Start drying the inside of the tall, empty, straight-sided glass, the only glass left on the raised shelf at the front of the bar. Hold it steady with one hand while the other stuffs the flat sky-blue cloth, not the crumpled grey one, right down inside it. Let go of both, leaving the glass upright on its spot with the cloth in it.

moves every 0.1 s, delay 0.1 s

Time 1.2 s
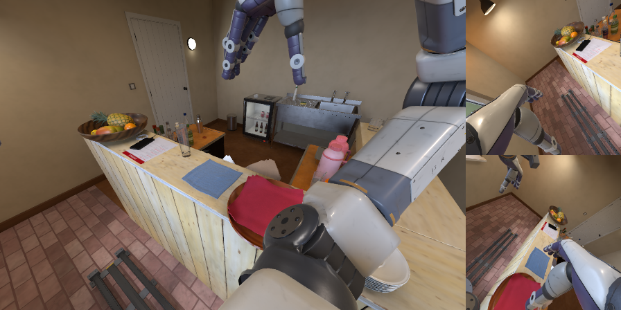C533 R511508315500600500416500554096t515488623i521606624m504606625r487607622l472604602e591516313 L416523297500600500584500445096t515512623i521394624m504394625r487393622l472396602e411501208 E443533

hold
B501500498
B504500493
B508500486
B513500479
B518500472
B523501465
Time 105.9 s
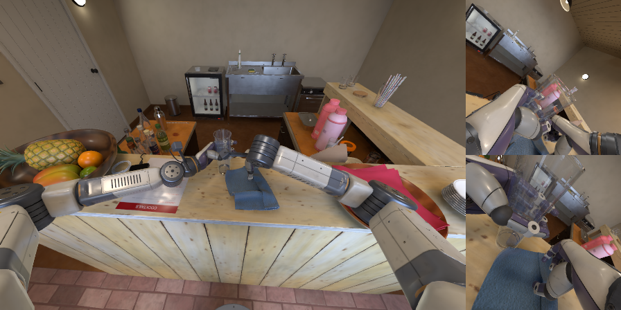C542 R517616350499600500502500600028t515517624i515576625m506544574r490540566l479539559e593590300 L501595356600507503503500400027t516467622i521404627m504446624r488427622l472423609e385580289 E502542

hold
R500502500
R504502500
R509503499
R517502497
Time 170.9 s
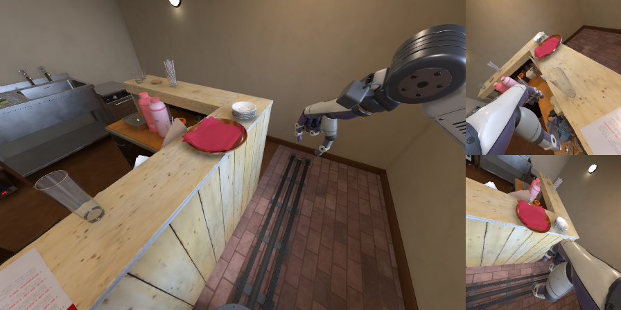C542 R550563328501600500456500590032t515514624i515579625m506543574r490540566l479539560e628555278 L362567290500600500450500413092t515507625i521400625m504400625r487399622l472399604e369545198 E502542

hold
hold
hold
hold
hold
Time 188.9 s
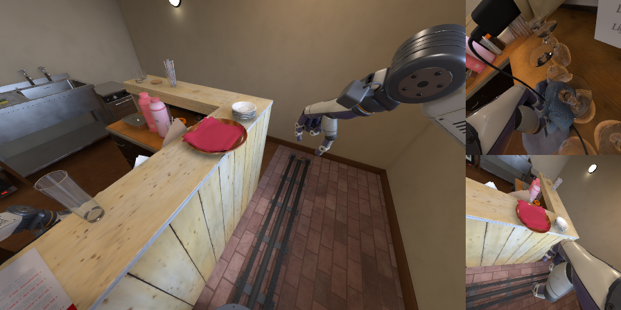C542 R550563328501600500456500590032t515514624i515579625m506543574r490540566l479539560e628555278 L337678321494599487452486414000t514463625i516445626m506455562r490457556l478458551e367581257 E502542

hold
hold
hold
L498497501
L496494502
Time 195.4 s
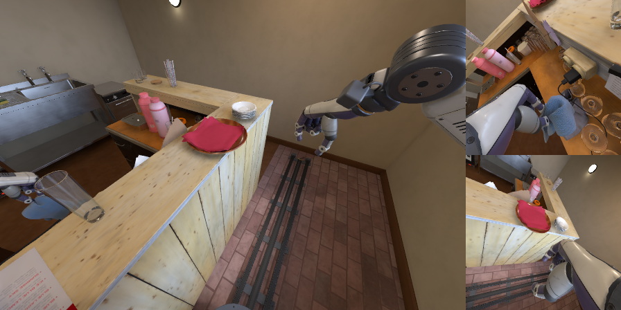C542 R550563328501600500456500590032t515514624i515579625m506543574r490540566l479539560e628555278 L326621324495599487452486414000t514463625i516445626m506455562r490457556l478458551e361559246 E502542

L500454495
L501454495
L502455494
L503456493
L506460490
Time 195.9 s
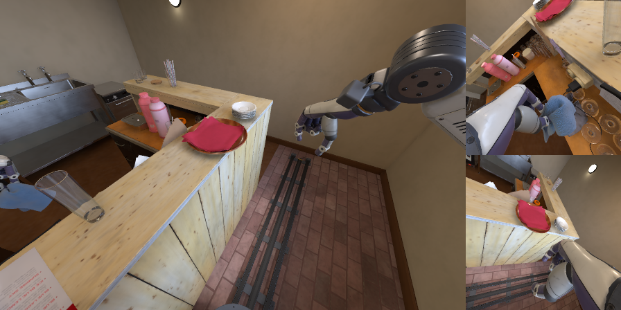C542 R550563328501600500456500590032t515514624i515579625m506543574r490540566l479539560e628555278 L327599321495599488452487414000t514463625i516445626m506455562r490457556l478458551e360556242 E502542

L509463487
L513466483
L517468479e498494477
L519471478e500495475
L519472477e501495476
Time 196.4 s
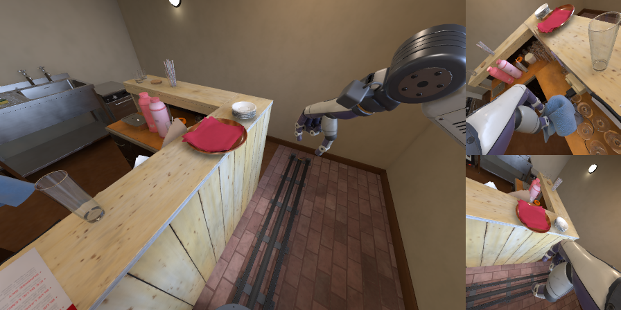C542 R550563328501600500456500590032t515514624i515579625m506543574r490540566l479539560e628555278 L332581314495599487452486414000t514463625i516445626m506455562r490457556l478458551e360552235 E502542

L519472477e502496476
L518474478e502497480
L512482486
L505493494
hold
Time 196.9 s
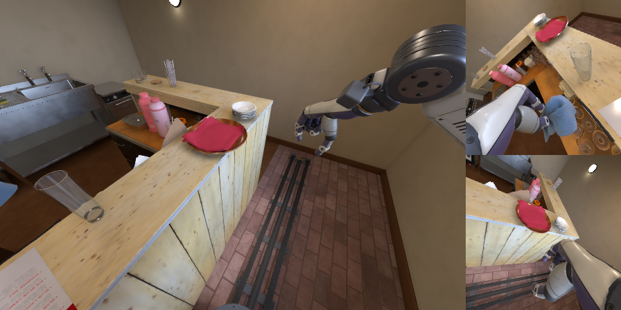C542 R550563328501600500456500590032t515514624i515579625m506543574r490540566l479539560e628555279 L340568304495599488452486414000t514463625i516445626m506455562r490457556l478458551e361550225 E502542

hold
hold
hold
hold
E505499
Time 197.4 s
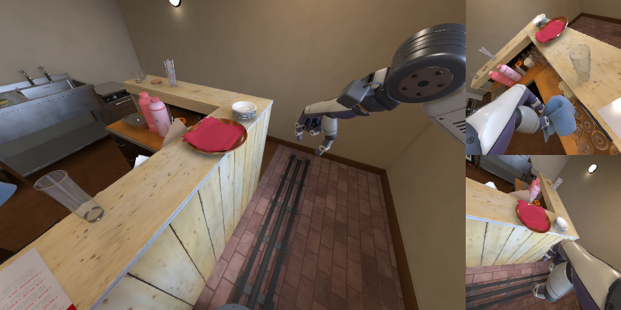C542 R550563328501600500456500590032t515514624i515579625m506543574r490540566l479539560e628555278 L341568304495599487451486414000t514463625i516445626m506455562r490457556l478458551e361550225 E502542

E525497
E555494
E589491
E618487
E638485
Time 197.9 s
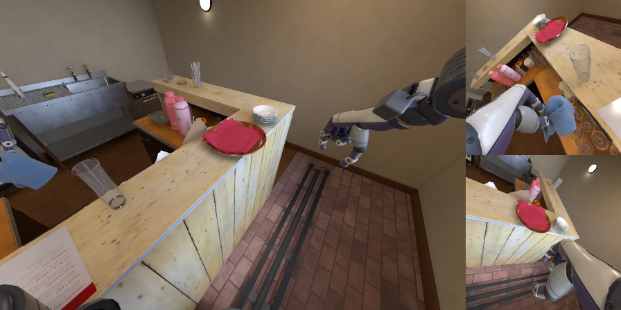C541 R567564317501600500473500596032t515514624i515579625m506543574r490540566l479539560e635555254 L357569332493599488436486424000t514463625i516445626m506455562r490457556l478458551e363551251 E513541

E648484
E644484
E628486
E601489
E566493
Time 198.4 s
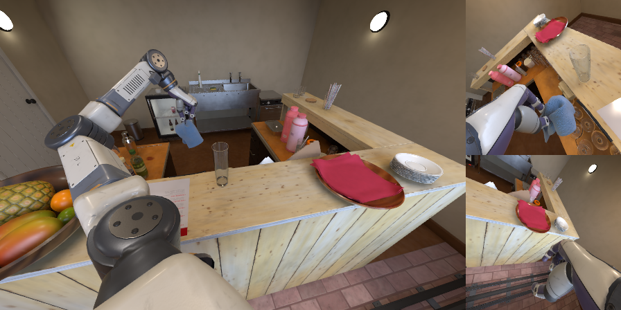C536 R611565248500600499545500589032t515514624i515579625m506543574r490540566l479539560e619557156 L465571401487599496402486487000t514463625i516445626m506455562r490457556l478458551e415553337 E555536

hold
hold
hold
hold
hold
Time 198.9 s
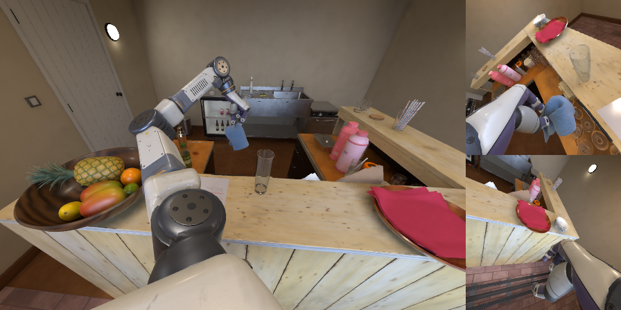C535 R613566223500600499564500577032t515514624i515579625m506543574r490540566l479539560e600558131 L506571404486599499401486509000t514463625i516445626m506455562r490457556l478458551e442553354 E568535

hold
L498501487
L495503473
L492503464
L491503463
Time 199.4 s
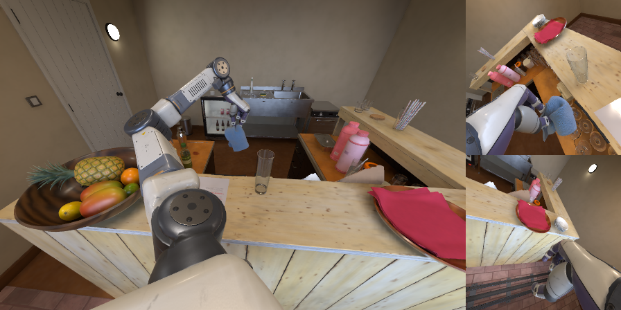C535 R613566223500600499564501577032t515514624i515579625m506543574r490540566l479539560e599558131 L505572399486599499401486509000t514463625i516445626m506455562r490457556l478458551e438552351 E568535

L492503464
L493504465500500500500
L493504465e478502480
L493503466e480504481
L493503465
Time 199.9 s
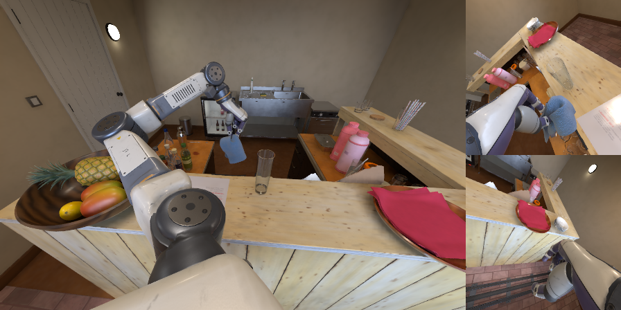C535 R613566223500600499564500577032t515514624i515579625m506543574r490540566l479539560e599558131 L501574382486599500401486509000t514463625i516445626m506455562r490457556l478458551e425551341 E568535

L493503467
L495503478
L498501491500500500500
hold
hold
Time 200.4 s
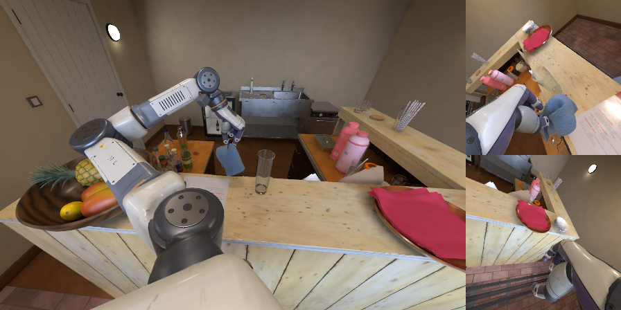C535 R613566223500600499564500577032t515514624i515579625m506543574r490540566l479539560e600558132 L499575370486599500401486509000t514463625i516445626m506455562r490457556l478458551e419553334 E568535

hold
hold
hold
hold
L500499500
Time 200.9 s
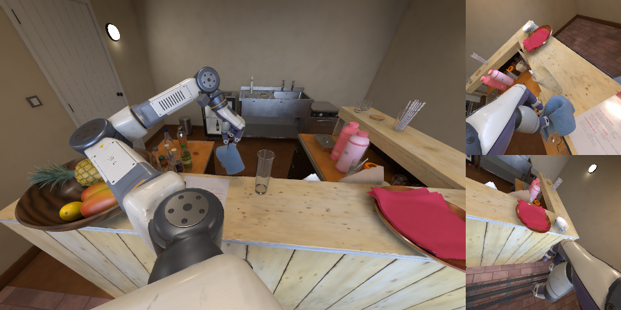C535 R613566223500600499564500577032t515514624i515579625m506543574r490540566l479539560e599558131 L499575370486599500401486509000t514463625i516445626m506455562r490457556l478458551e419553334 E568535

hold
hold
hold
hold
hold
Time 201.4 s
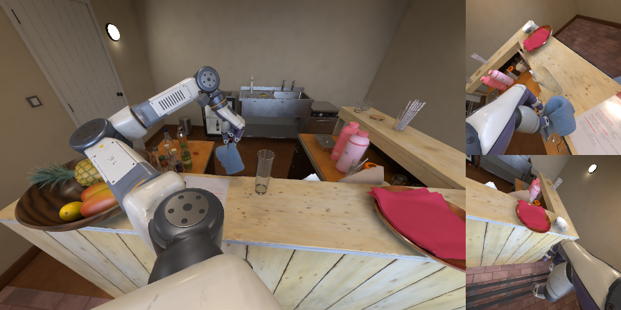C535 R613566223500600499564500577032t515514624i515579625m506543574r490540566l479539560e599558131 L499575370486599500401486509000t514463625i516445626m506455562r490457556l478458551e419553334 E568535

hold
L501500500 B500499502
L503500500 B500499503
L503500500500501500500 B501500504
L504500500 B501500504
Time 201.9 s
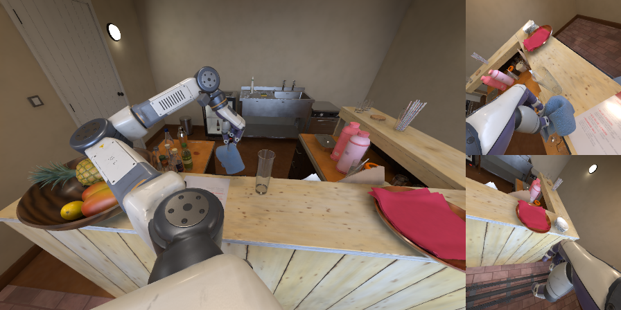C535 R613566223500600499564500577032t515514624i515579625m506543574r490540566l479539560e599558131 L499575370486599500401486509000t514463625i516445626m506455562r490457556l478458551e419553334 E568535

L504501501500501500500 B501499505
L506500500500501500500 B502499506
L506500499500502500500 B502499507
L507500499500502500500 B502499508
L508500499500502500500 B502499509
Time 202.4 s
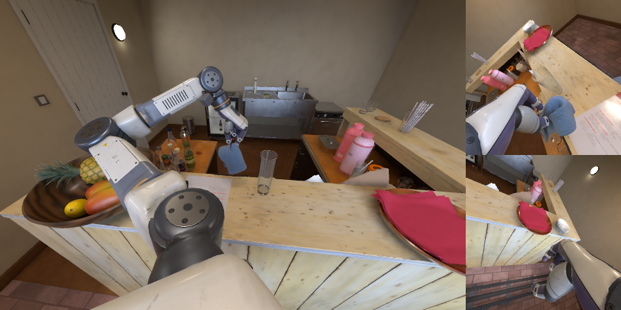C535 R613566223500600499564500577032t515514624i515579625m506543574r490540566l479539560e599558131 L502575370486599500402486511000t514463625i516445626m506455562r490457556l478458551e421552336 E568535

L508500500500502500500 B502499509
L509500500500502500500 B502499510
L509500499500502500500 B502499511
L510500498500503500500 B503498512
L511500498500503500500 B503498513
